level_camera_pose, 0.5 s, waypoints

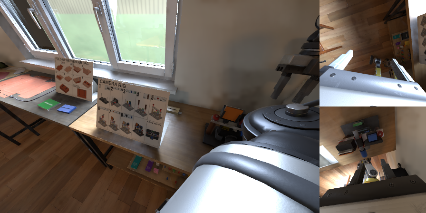R 412 206 281, -10 97 -23, 91 -1 -42, 46. L -441 203 3, -9 99 11, 77 0 64, 110. Base. Head -40 41. Camera 539, 0 66 75, 100 0 0
R603551320490597477591499458046 L390551251491599511577500564110 B500500500 E500500

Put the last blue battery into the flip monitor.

R602549320490597477591499458046
